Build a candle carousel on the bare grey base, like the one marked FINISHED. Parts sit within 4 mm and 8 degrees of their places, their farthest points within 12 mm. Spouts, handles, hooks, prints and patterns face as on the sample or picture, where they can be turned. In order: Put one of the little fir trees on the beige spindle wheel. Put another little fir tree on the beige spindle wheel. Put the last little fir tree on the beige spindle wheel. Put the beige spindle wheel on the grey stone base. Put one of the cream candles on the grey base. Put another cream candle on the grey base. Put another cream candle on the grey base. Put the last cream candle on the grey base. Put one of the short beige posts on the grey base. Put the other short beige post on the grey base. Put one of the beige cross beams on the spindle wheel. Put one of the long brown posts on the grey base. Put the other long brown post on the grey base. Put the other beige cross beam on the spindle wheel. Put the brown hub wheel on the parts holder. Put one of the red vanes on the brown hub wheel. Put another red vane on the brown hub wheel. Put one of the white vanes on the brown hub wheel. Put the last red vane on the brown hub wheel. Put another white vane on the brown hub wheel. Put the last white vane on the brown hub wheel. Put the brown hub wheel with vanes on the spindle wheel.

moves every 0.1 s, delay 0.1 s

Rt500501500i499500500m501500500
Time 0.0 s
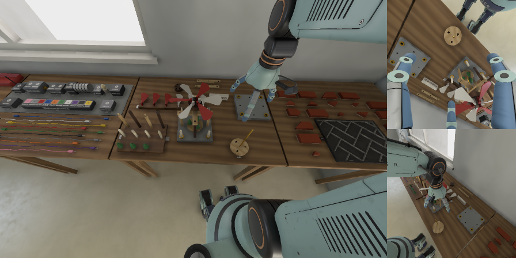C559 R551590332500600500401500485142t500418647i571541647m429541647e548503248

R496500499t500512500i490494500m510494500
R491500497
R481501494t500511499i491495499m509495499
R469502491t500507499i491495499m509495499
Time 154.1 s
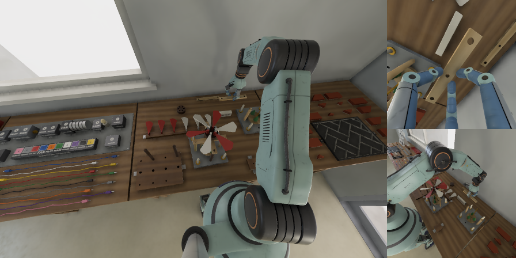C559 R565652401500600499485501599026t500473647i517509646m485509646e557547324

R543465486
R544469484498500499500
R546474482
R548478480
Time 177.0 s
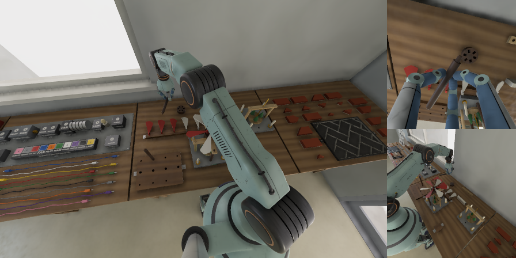C559 R460649392500600500598500482011t500479647i510506644m496506646e505563320

hold
hold
R501500496501496500500
R503500491502491499500
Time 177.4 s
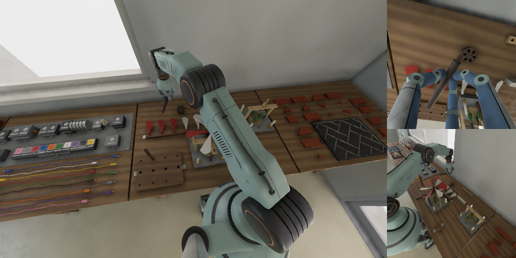C559 R460648392500600500598500482011t500479647i510506644m496506646e505563320

R504500484502484497500
R504500480503477495500
R504500479504471494500
R505500478504467493500
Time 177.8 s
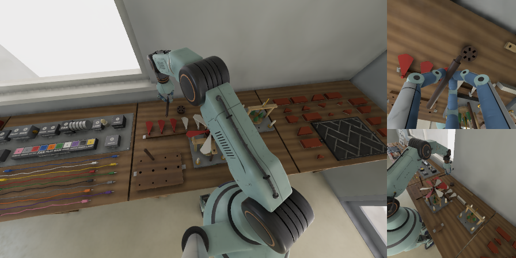C559 R462648385504600505599495511011t500479647i510506644m496506646e505551314

R505500479503467492500
R504500481502467491500
R503500483501467491500
R503500484501467490500
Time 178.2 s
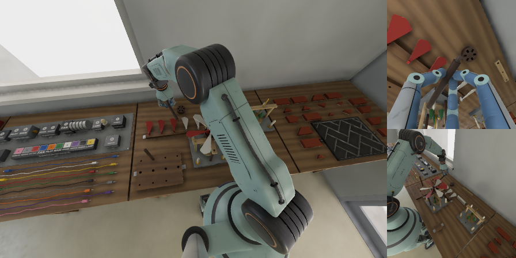C559 R464648377512598513581483557011t500479647i510506644m496506646e504543307

R504500485501467489500
R503500485500468489500
R503500486499468488500
R503500487499468487500
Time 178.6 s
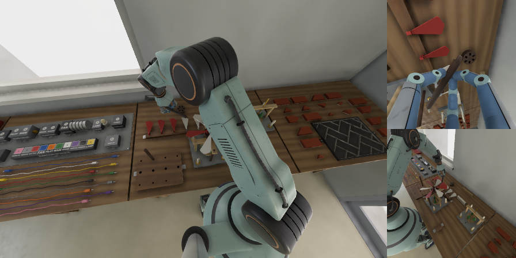C559 R465648370519596522540473587011t500479647i510506644m496506646e503538302

R503500486498469486500
R503500486497469485500
R503500487497469485500
R503500487496469485500
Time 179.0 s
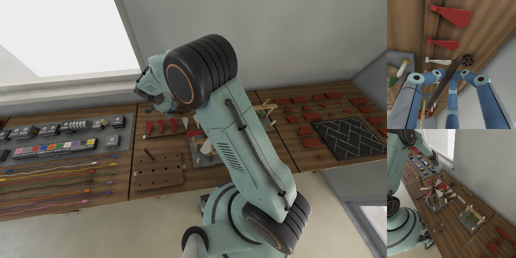C559 R467648366525593528496472596011t500479647i510506644m496506646e501536299

R503500487495470484500
R503501488495471483500
R503501488495471483500
R503500488494471483500
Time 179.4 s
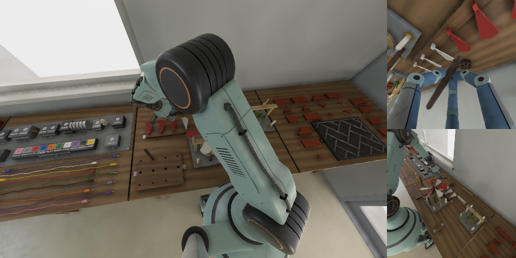C559 R468648360533587537443488581011t500479647i510506644m496506646e498535294

R503500487494472481500
R503500487493472481500
R502500488492473481500
R503500488492474480500
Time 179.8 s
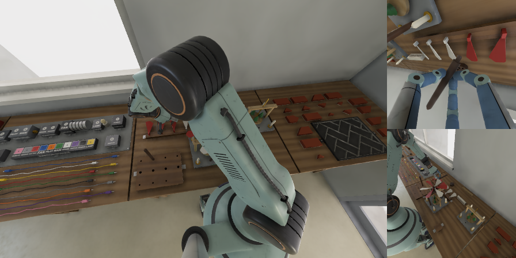C559 R470648354539581544414514549011t500479647i510506644m496506646e496534291

R503500488492474479500
R503500488491474478500
R503500488491475478500
R503501488490476478500
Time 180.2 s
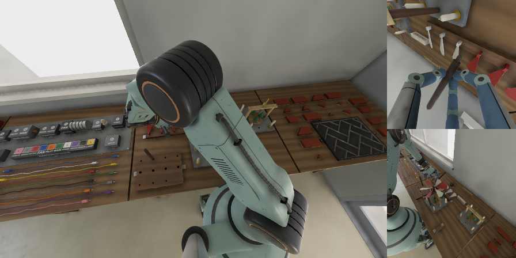C559 R471647349545574550412547510011t500479647i510506644m496506646e493535287

R503501488490476477500
R503500487489477477500
R503500487489478476500
R503500487489478475500
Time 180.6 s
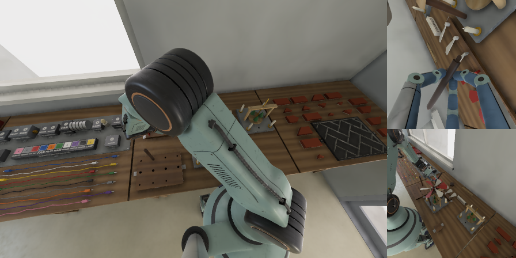C559 R473647345549567555432569476011t500479647i510506644m496506646e490536285

R504501487488479475500
R504501486487480475500
R503500487487481475500
R503500486487482474500
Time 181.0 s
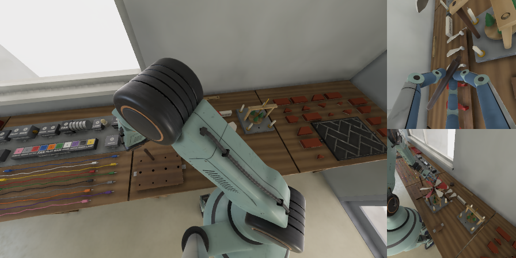C559 R474647338554557561479580444011t500479647i510506644m496506646e485538281

R504500485487483473500
R504501485486483473500
R504500484485484473500
R504500483485484473500
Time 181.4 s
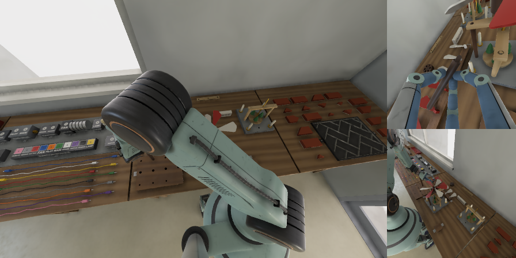C559 R476647332559547566526566429011t500479647i510506644m496506646e481541278

R505501482485485472500
R505501481485486472500
R505501479486488473500
R506501479487490475500
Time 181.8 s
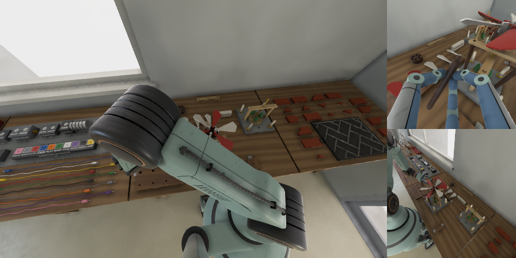C559 R478647325561539569559535428011t500479647i510506644m496506646e477543274

R505501481489493481500
R504502485492495487500
R503505492496498493500
R501507498
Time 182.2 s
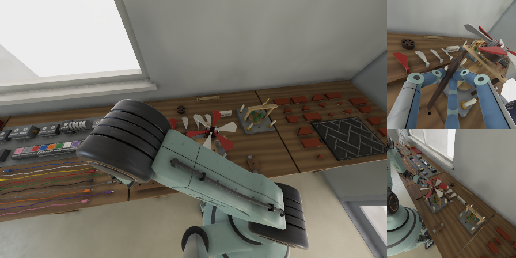C559 R480647317563531571574503433011t500479647i510506644m496506646e473547269

R500505500
R500502500500500500500
hold
hold
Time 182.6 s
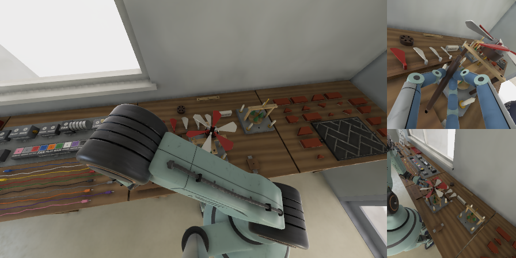C559 R480649317564531571574501433011t500479647i510506644m496506646e473548269

R497502496503500498500
R493504491507500494500
R489507487512500490500
R487508484516500486500
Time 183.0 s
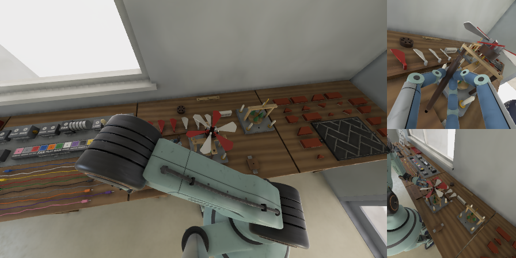C559 R478650313566518573574502433011t500479647i510506644m496506646e467556266

R488507486514500488500
R492505490509500492500
R497502495504500496500
hold
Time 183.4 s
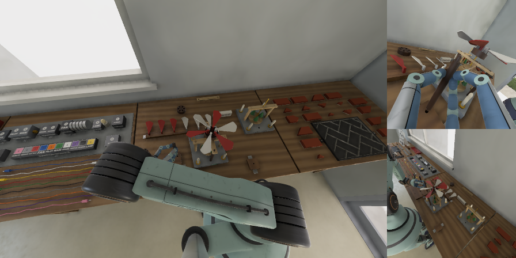C559 R475652309567499574574502433011t500479647i510506644m496506646e462568263

R500500500
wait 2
R500501500501500500500
R500503499
R499504499501500499500
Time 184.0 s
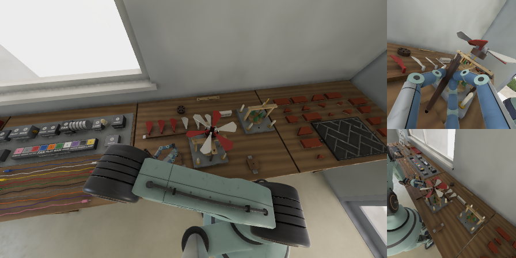C559 R474653308567498574575503433011t500479647i510506644m496506646e461570263

R499504500
R500504500
R500505500
R500505500
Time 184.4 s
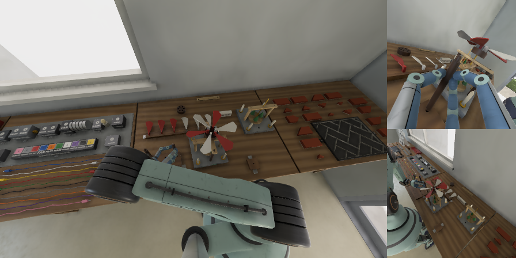C559 R474655308567497574575502433011t500479647i510506644m496506646e460573263

R500505500
R500505500
R500505500
R500504500
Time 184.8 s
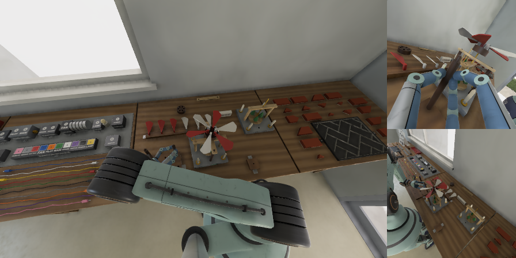C559 R474656308567497574575502433011t500479647i510506644m496506646e460574263

hold
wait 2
Rt500503499i499499500m502497499
Rt500499500i499500500m501500500
Rt500498500i502501500m498501500
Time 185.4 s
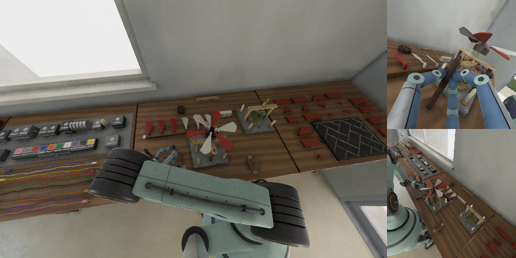C559 R474657308567497574575502433012t500479647i510506645m496507646e460575263

Rt500496500i504502500m496502500
Rt500490500i510505501m484508500
Rt500491499i511506501m481508500
Rt500497499i510505501m485506500
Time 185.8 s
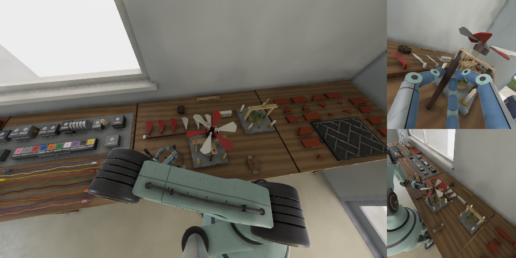C559 R474657308567497575575502433026t500471647i516509645m488511646e460575263

Rt500502499i506503501
Rt500503500m496500501
Ri502501501
hold
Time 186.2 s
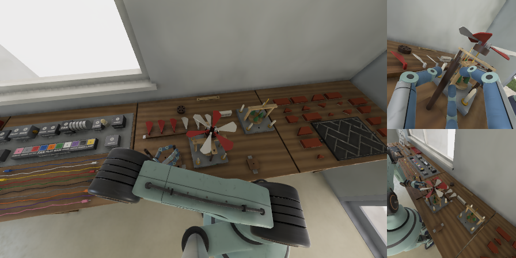C559 R474657308567497575575502433040t500471646i523513646m476515646e460575263

hold
hold
hold
R500493500t500493500i507504500m494504500
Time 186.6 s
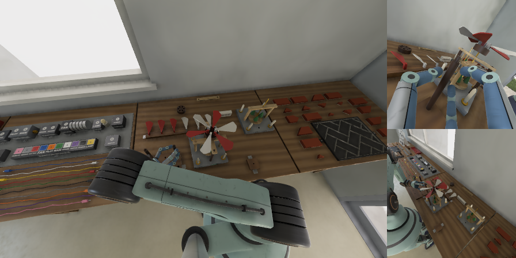C559 R474657308567497574575502433041t500472647i524514647m475514647e460575263

R500485500
R500472500m495503500
R500462500500500501500
R501459499501500504500
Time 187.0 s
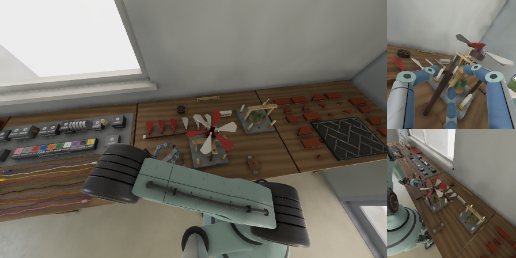C559 R474646308566498575575503434054t500465647i531518647m470518647e463565262

R501462499502500509500
R500473499505501519500
R499485498507502529500
R498491498508504533500
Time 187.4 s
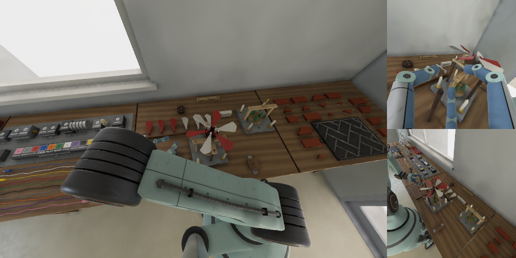C559 R474634308566511574570527434055t500465647i531518647m470518647e471548261

R497492499507506534500
R497493500507508533500
R497494501507510533500
R498495502506512532500
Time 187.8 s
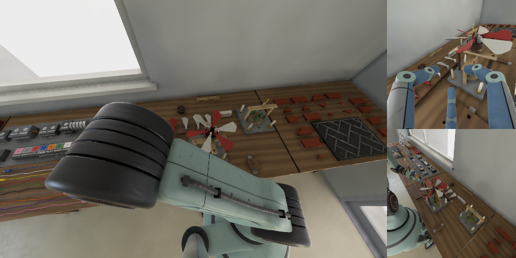C559 R472632308562536570539563433055t500465647i531518647m470518647e480535261

R497496503505513532500
R497498504505515531500
R497499504504516530500
R497499504503518530500
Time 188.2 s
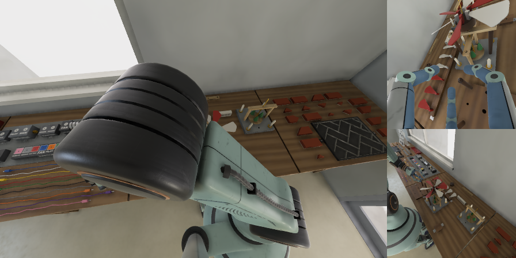C559 R471631309555556562497575434055t500465647i531518647m470518647e488527263

R499500505502520529500
R500501505502521527500
R500502504501522526500
R501503503500524525500
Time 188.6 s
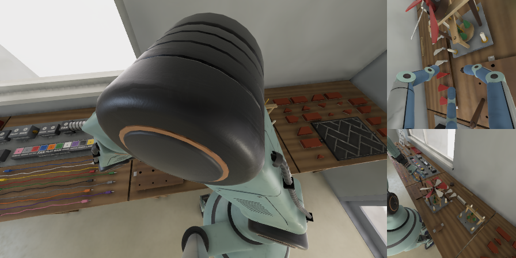C559 R470632310544575549447566446055t500465647i531518647m470518647e499520266

R503503503498525525500
R503503503497526523500
R504503502496527522500
R503504501495528521500
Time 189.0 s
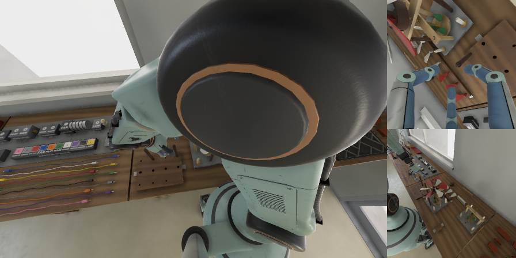C559 R471634311527591530409535477055t500465647i531518647m470518647e511514269

R504504501494528519500
R505504501493529517500
R505505501492529516500
R504506501491527514500
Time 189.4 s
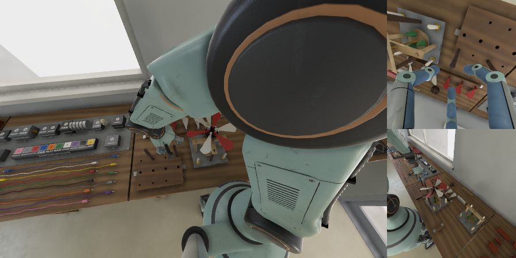C559 R472636311511599512402509518055t500465647i531518647m470518647e518512271

R504506501491524511500
R503505501493517507500
R502504500496510505500
R501502500498505502500
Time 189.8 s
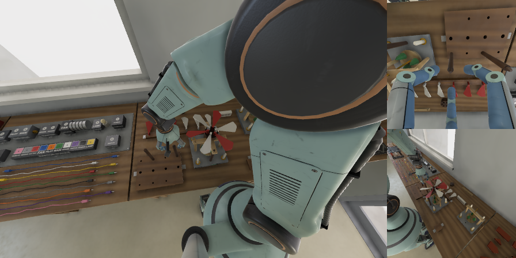C559 R474639311501600501410500543055t500465647i531518647m470518647e521511274

hold
hold
hold
R500506501t500512500i490494500m511494500
